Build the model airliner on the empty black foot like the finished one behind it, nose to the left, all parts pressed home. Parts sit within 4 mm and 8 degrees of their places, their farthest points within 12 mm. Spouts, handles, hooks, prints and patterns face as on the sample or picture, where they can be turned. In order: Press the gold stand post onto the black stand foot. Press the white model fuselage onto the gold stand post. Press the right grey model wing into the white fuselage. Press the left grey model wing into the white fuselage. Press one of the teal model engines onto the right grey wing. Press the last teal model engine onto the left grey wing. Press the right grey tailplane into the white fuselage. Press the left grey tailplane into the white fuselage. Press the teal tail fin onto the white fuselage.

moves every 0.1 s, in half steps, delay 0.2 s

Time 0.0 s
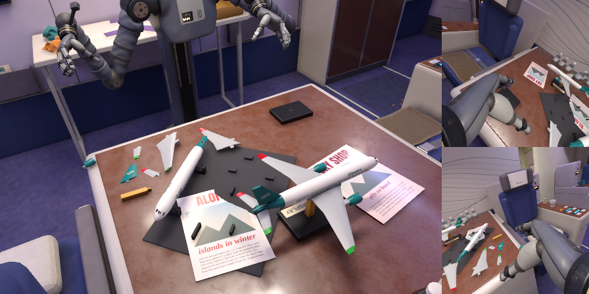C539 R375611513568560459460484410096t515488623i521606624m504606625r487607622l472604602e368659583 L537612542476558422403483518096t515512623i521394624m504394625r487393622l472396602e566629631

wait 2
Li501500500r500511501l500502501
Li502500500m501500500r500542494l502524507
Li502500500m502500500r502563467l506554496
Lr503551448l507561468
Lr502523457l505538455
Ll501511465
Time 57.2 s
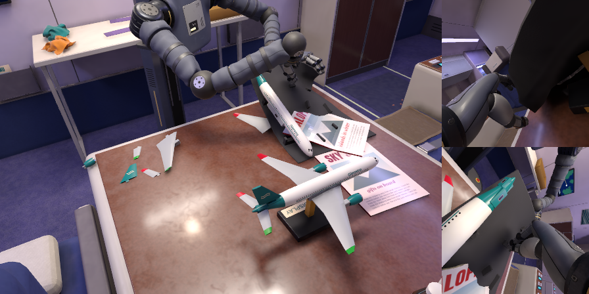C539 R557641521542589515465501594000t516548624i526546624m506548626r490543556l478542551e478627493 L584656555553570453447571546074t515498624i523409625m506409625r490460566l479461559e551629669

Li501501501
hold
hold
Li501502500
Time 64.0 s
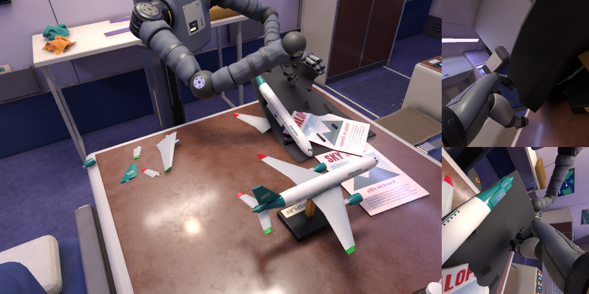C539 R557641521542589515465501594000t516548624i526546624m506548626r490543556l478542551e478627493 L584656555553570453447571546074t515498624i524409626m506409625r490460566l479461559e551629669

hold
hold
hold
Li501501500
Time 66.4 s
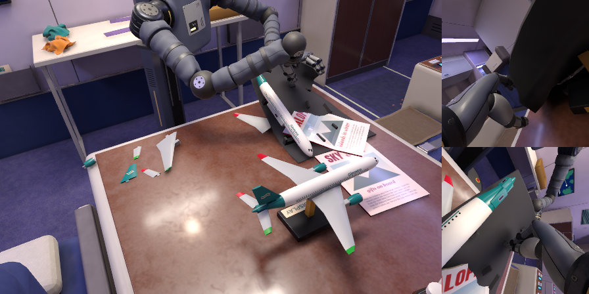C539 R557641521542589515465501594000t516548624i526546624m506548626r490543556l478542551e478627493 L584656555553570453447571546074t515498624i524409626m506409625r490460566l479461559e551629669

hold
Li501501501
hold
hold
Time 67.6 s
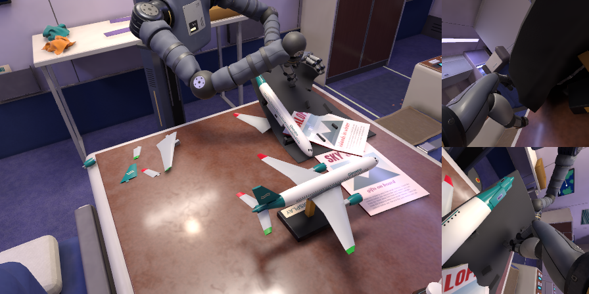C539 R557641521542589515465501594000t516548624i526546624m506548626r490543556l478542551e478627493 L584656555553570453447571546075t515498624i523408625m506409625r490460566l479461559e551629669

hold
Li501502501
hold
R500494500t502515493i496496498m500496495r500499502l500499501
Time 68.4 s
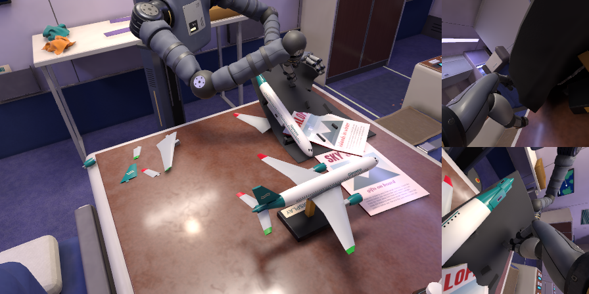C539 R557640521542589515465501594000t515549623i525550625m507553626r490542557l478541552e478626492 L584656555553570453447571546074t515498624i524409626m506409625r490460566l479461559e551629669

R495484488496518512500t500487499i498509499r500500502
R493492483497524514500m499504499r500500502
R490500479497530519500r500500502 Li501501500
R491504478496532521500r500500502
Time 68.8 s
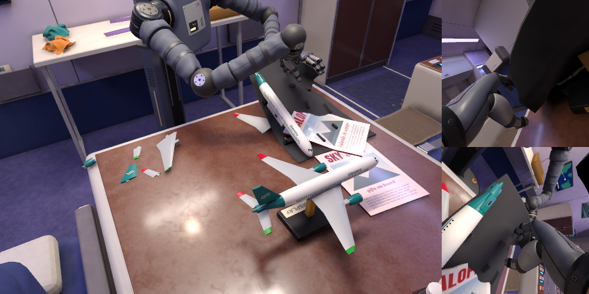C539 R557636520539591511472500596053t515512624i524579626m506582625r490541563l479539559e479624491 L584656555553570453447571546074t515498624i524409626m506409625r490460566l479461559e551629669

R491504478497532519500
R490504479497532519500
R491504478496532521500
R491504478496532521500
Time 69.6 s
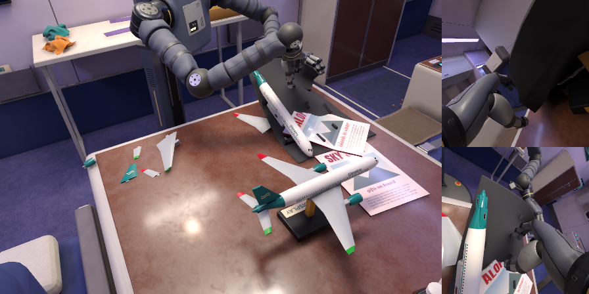C539 R552637510512599494518503598058t515510625i524583626m506583625r490541566l479539559e475622488 L584657555553570453447571546074t515498624i524409625m506409625r490460566l479461559e551629669

R494504477496532518500
R492504476496530518500
R491504478496530521500
R491506478496532521500e494480486
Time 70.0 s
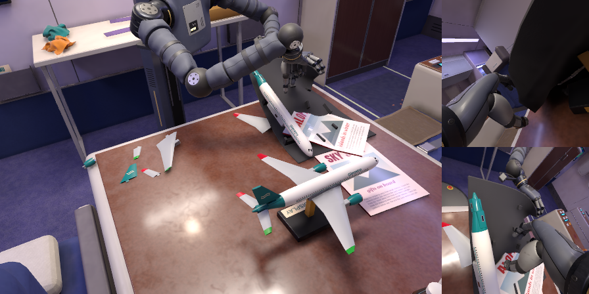C539 R550638505496599491540510591058t515510625i524583626m506583625r490541566l479539559e475621486 L584657555553570453447571546075t515498624i523408625m506409625r490460566l479461559e551629669

R492506476496532521500e491476482 Li501502500
R493504474497532519500e495480487
R492506476497532519500
R493504479496530518500
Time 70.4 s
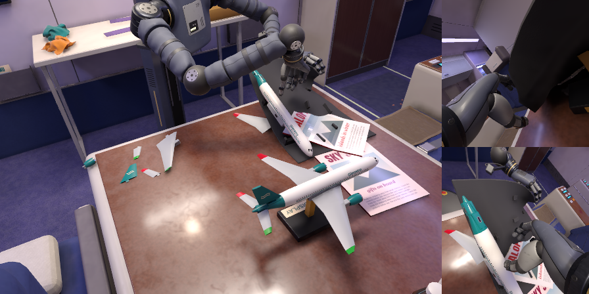C539 R547639500478597491558520579058t515510625i524583626m506583625r490541566l479539559e474617484 L584657555553570453447571546074t515498624i523409625m506409625r490460566l479461559e551629669

R492504480496526516500 Li501501500
R495504484498520513500
R496504489498512508500
R498502495498506504500 Li501501500
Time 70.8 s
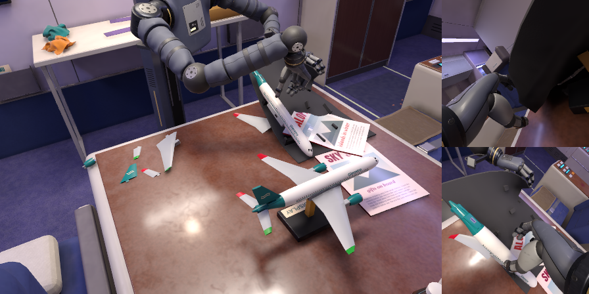C539 R545640495464593495570530564058t515510625i524583626m506583625r490541566l479539559e474615483 L584656555553570453447571546074t515498624i524409625m506409625r490460566l479461559e551629669

hold
hold
hold
hold
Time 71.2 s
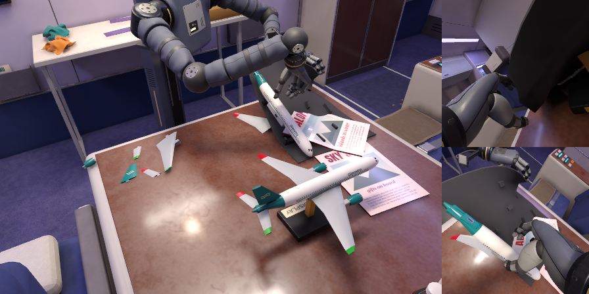C539 R544640494460592496573534559058t515510625i524583626m506583625r490541566l479539559e474615483 L584656555553570453447571546074t515498624i524409625m506409625r490460566l479461559e551629669

Li501501501
hold
hold
hold
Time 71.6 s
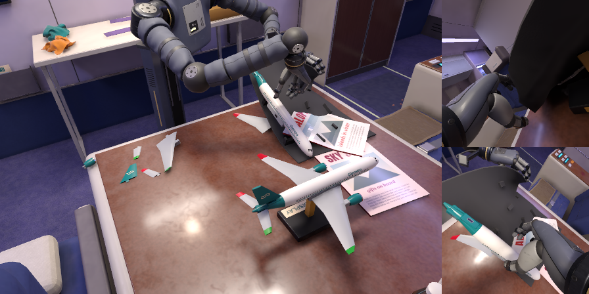C539 R544640494460592496573534559058t515510625i524583626m506583625r490541566l479539559e474615483 L584656555553570453447571546075t515498624i524408625m506409625r490460566l479461559e551629669

Li500502500
hold
hold
hold
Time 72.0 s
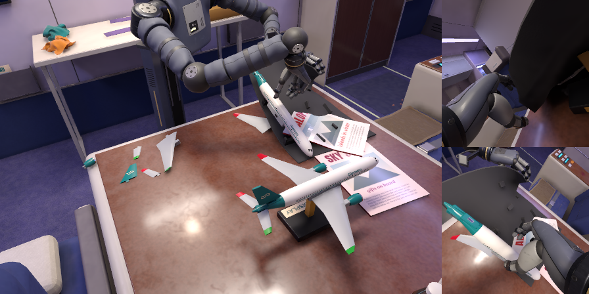C539 R544640494460592496573534559058t515510625i524583626m506583625r490541566l479539559e474615483 L584656555553570453447571546075t515498624i524408626m506409625r490460566l479461559e551629669

hold
hold
hold
hold
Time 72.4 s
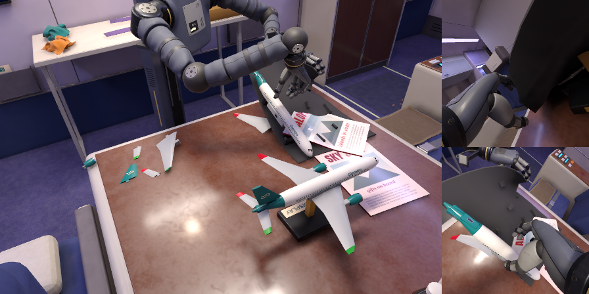C539 R544640494460592496573534559058t515510625i524583626m506583625r490541566l479539559e474615483 L584656555553570453447571546074t515498624i524409626m506409625r490460566l479461559e551629669

hold
hold
hold
hold
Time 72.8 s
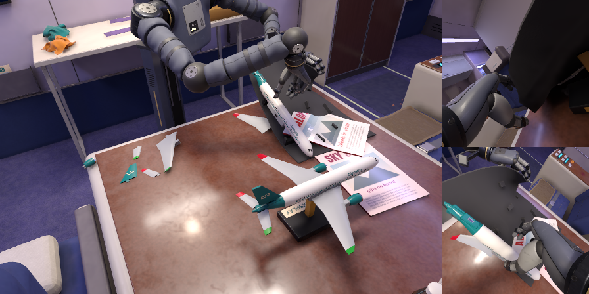C539 R544640494460592496573534559058t515510625i524583626m506583625r490541566l479539559e474615483 L584656555553570453447571546074t515498624i524409626m506409625r490460566l479461559e551629669

hold
hold
hold
hold
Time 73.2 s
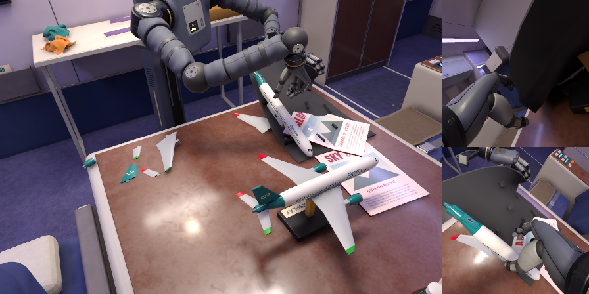C539 R544640494460592496573534559058t515510625i524583626m506583625r490541566l479539559e474615483 L584656555553570453447571546074t515498624i524409626m506409625r490460566l479461559e551629669

hold
hold
hold
Li501501500
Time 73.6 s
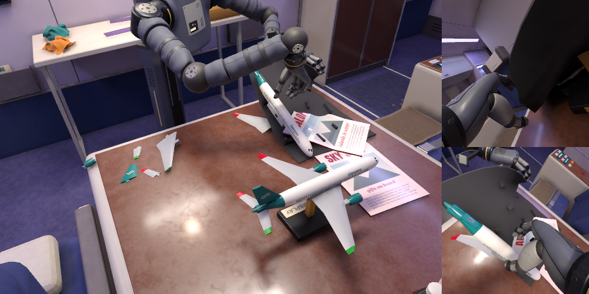C539 R544640494460592496573534559058t515510625i524583626m506583625r490541566l479539559e474615483 L584656555553570453447571546074t515498624i524409625m506409625r490460566l479461559e551629669

hold
hold
Li501502500
hold
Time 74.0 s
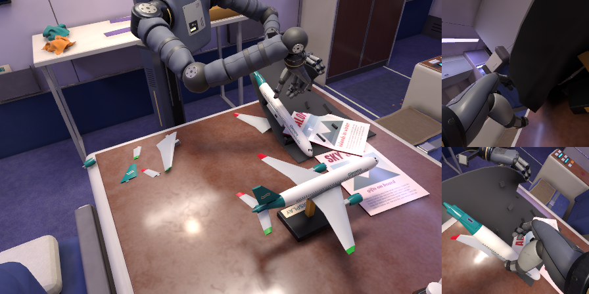C539 R544640494460592496573534559058t515510625i524583626m506583625r490541566l479539559e474615483 L584656555553570453447571546074t515498624i524409625m506409625r490460566l479461559e551629669

hold
hold
Li501501500
hold
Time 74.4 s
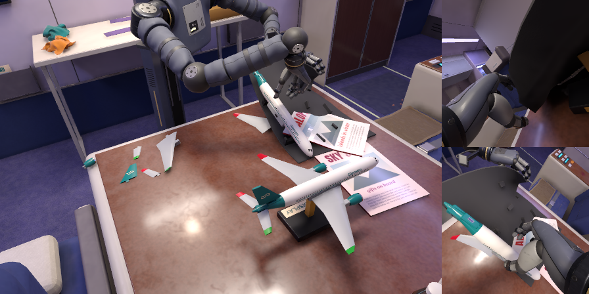C539 R544640494460592496573534559058t515510625i524583626m506583625r490541566l479539559e474615483 L584656555553570453447571546074t515498624i524409625m506409625r490460566l479461559e551629669

hold
hold
hold
hold
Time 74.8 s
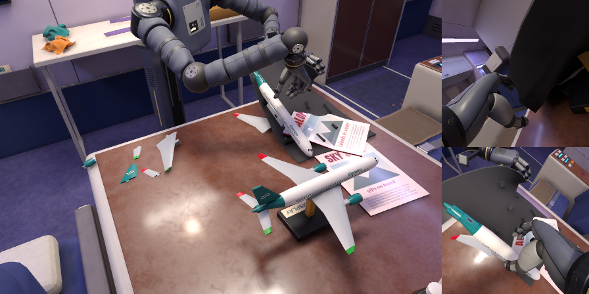C539 R544640494460592496573534559058t515510625i524583626m506583625r490541566l479539559e474615483 L584656555553570453447571546074t515498624i524409625m506409625r490460566l479461559e551629669

hold
hold
hold
hold
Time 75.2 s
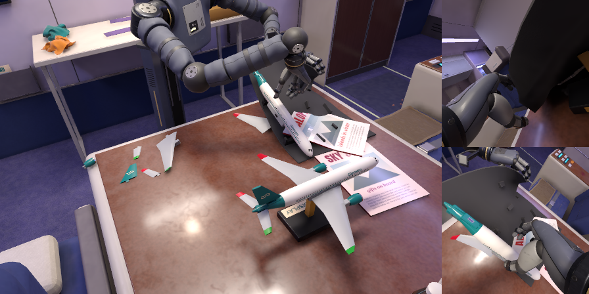C539 R544640494460592496573534559058t515510625i524583626m506583625r490541566l479539559e474615483 L584656555553570453447571546074t515498624i524409625m506409625r490460566l479461559e551629669

Li500501501
hold
hold
hold
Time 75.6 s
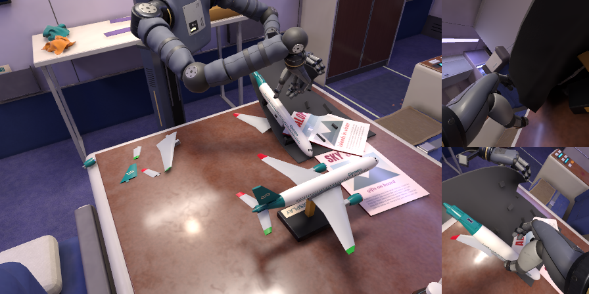C539 R544640494460592496573534559058t515510625i524583626m506583625r490541566l479539559e474615483 L584656555553570453447571546074t515498624i524409625m506409625r490460566l479461559e551629669

hold
Li501501500
hold
hold
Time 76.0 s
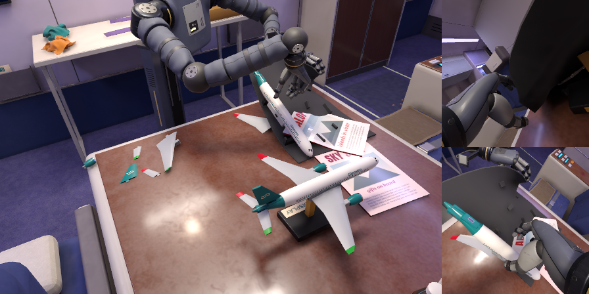C539 R544640494460592496573534559058t515510625i524583626m506583625r490541566l479539559e474615483 L584656555553570453447571546075t515498624i523408626m506409625r490460566l479461559e551629669

hold
Li501502500
hold
hold
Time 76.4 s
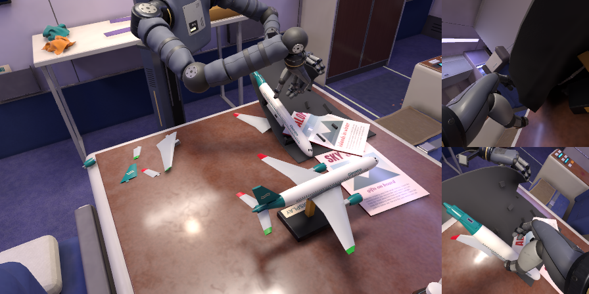C539 R544640494460592496573534559058t515510625i524583626m506583625r490541566l479539559e474615483 L584656555553570453447571546075t515498624i524408626m506409625r490460566l479461559e551629669

Li500502499
hold
hold
hold
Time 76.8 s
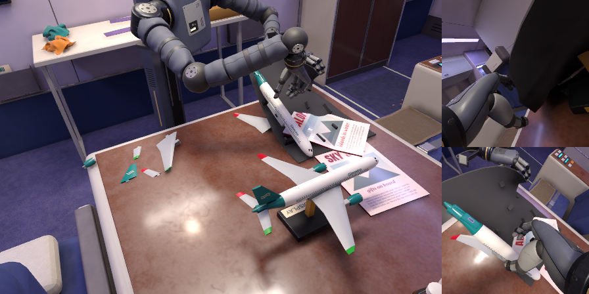C539 R544640494460592496573534559058t515510625i524583626m506583625r490541566l479539559e474615483 L584656555553570453447571546074t515498624i524409625m506409625r490460566l479461559e551629669

Li501501501
hold
Li501501501
hold
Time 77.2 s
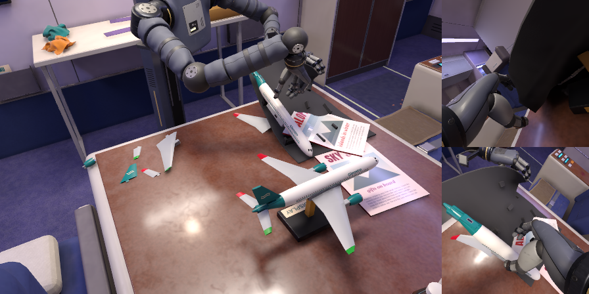C539 R544640494460592496573534559058t515510625i524583626m506583625r490541566l479539559e474615483 L584656555553570453447571546074t515498624i523409625m506409625r490460566l479461559e551629669

hold
hold
hold
hold
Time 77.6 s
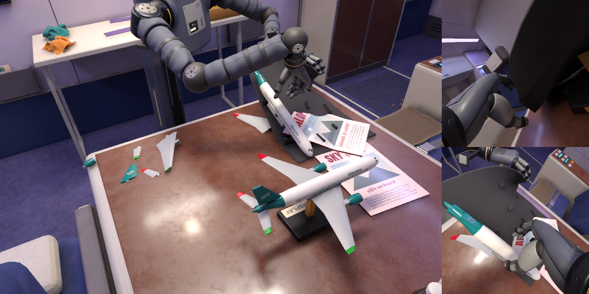C539 R544640494460592496573534559058t515510625i524583626m506583625r490541566l479539559e474615483 L584656555553570453447571546074t515498624i524409625m506409625r490460566l479461559e551629669

hold
hold
hold
hold
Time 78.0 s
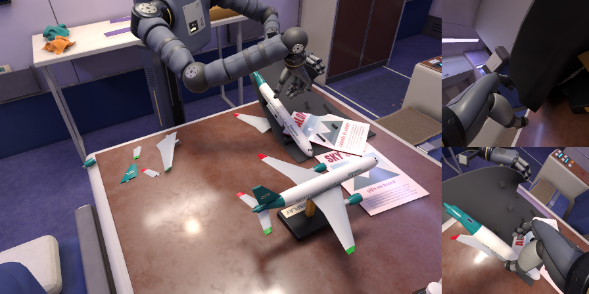C539 R544640494460592496573534559058t515510625i524583626m506583625r490541566l479539559e474615483 L584656555553570453447571546074t515498624i524409625m506409625r490460566l479461559e551629669

hold
hold
hold
Li501501500
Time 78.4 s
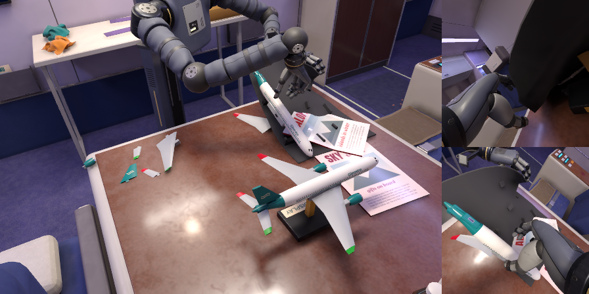C539 R544640494460592496573534559058t515510625i524583626m506583625r490541566l479539559e474615483 L584656555553570453447571546074t515498624i524409625m506409625r490460566l479461559e551629669

hold
hold
Li501502501
hold
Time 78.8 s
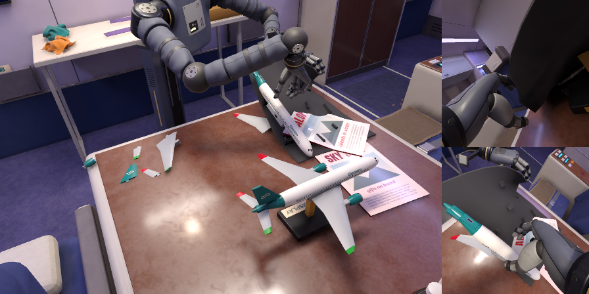C539 R544640494460592496573534559058t515510625i524583626m506583625r490541566l479539559e474615483 L584656555553570453447571546075t515498624i524408625m506409625r490460566l479461559e551629669

hold
Li501502500
hold
hold
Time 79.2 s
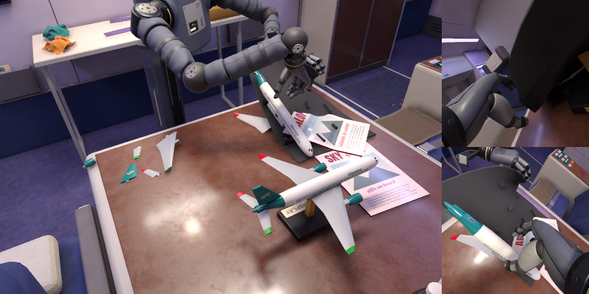C539 R544640494460592496573534559058t515510625i524583626m506583625r490541566l479539559e474615483 L584656555553570453447571546074t515498624i524409626m506409625r490460566l479461559e551629669

hold
hold
hold
hold
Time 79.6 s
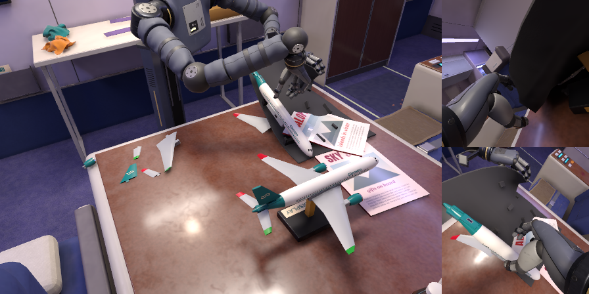C539 R544640494460592496573534559058t515510625i524583626m506583625r490541566l479539559e474615483 L584656555553570453447571546074t515498624i524409626m506409625r490460566l479461559e551629669

hold
Li500501500
hold
hold
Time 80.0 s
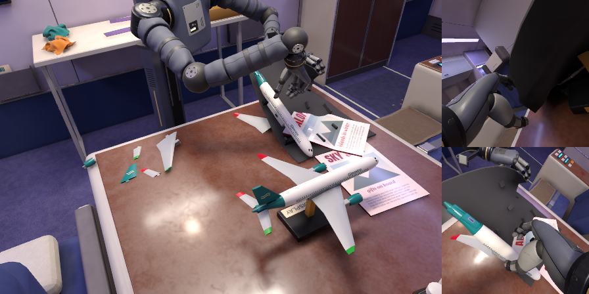C539 R544640494460592496573534559058t515510625i524583626m506583625r490541566l479539559e474615483 L584656555553570453447571546074t515498624i524409626m506409625r490460566l479461559e551629669

R497504501
R496510500498498499500
R491518500496498498500
R488526501496498498500 Li501501499
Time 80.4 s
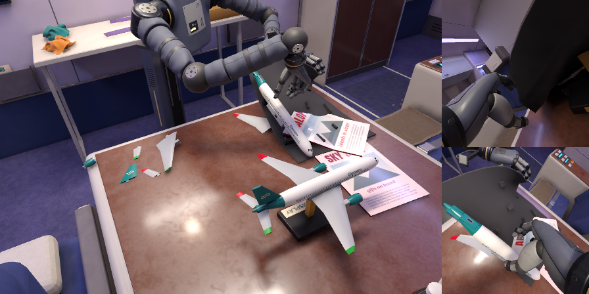C539 R544641494460592496573534559058t515510625i524583626m506583625r490541566l479539559e474615483 L584656555553570453447571546074t515498624i524409626m506409625r490460566l479461559e551629669

R487528500496498498500
R487528498496498498500
R489524499
R492520498 Li501501501
